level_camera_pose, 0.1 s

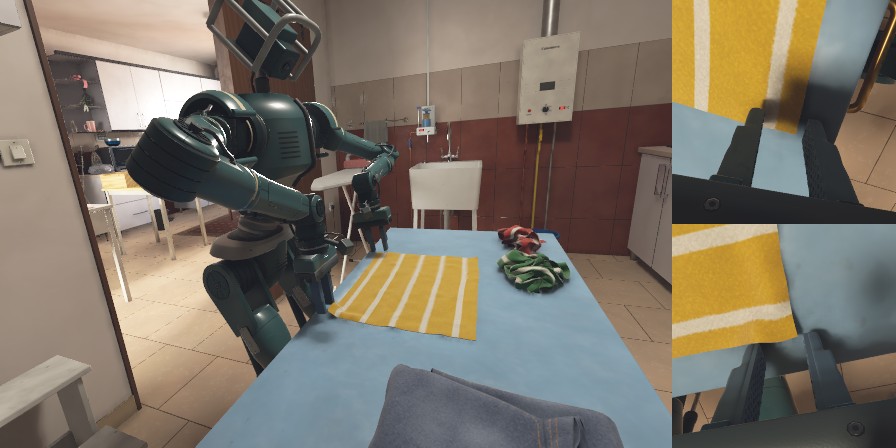R -49 346 651, 10 99 -4, -40 0 -92, 31. L 111 348 1000, 17 98 -6, -90 18 40, 31. Base. Camera 1172, -2 25 97, 100 8 0
R488587413510599496460500408031 L528587500517598494410518540031 B500500500

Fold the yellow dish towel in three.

R487586413509600497460500408031 L526586501514599496409514540031
